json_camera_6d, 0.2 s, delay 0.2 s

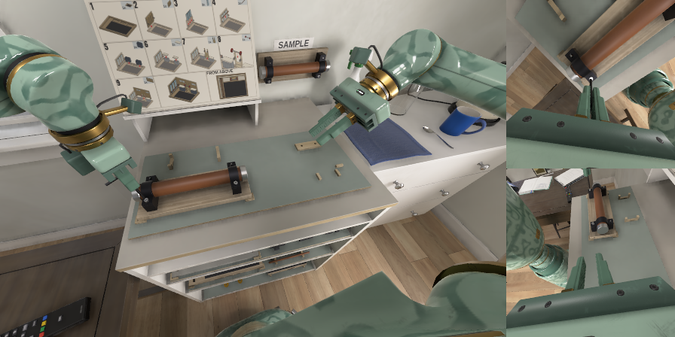R 147 -75 406, -71 61 35, -33 -72 61, 20. L -256 30 379, -1 65 76, 78 48 -41, 5. Base. Head -20 49. Camera 443, 0 -65 -76
{"right": {"position": [0.147, -0.075, 0.406], "rotation": [-0.622, -0.321, -0.714, -0.326, -0.723, 0.609], "gripper": 0.020}, "left": {"position": [-0.256, 0.030, 0.379], "rotation": [0.630, -0.586, 0.509, 0.776, 0.482, -0.407], "gripper": 0.005}, "base": [0.000, 0.000, 0.000], "head": [-0.352, 0.862]}

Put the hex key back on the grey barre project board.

{"right": {"position": [0.145, -0.074, 0.406], "rotation": [-0.622, -0.321, -0.714, -0.326, -0.723, 0.609], "gripper": 0.020}, "left": {"position": [-0.252, 0.023, 0.372], "rotation": [0.143, -0.770, 0.621, 0.982, 0.035, -0.184], "gripper": 0.000}, "base": [0.000, 0.000, 0.000], "head": [-0.351, 0.862]}
